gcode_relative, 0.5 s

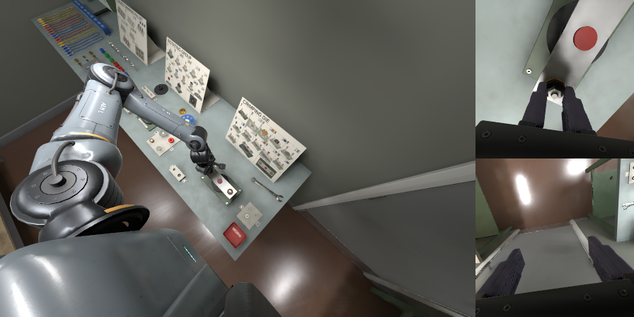R 355 -504 611, 0 0 -100, 0 100 0, 94. L 269 324 123, 0 0 -100, -96 -29 0, 25. Base. Head 45 69. Camera 200 40 931, 26 26 -93, 71 -71 0

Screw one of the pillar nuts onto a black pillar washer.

T2 G91 G1 X0.0 Y0.9 Z0.4 A-0.1 B0.0 C61.7 S25.4
